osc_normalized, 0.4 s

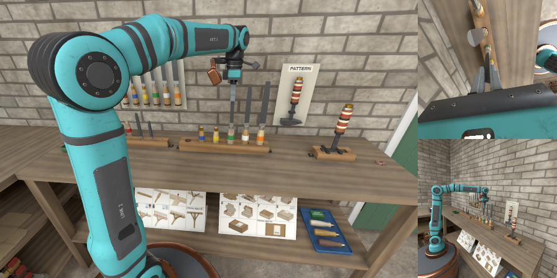R 418 -476 266, 0 0 -100, -92 40 0, 12. Camera -296 -140 507, 83 -26 -49, -31 -95 -1

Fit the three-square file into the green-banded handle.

[0.004, -0.014, 0.129, 0.000, 0.000, 0.000, 1.00]
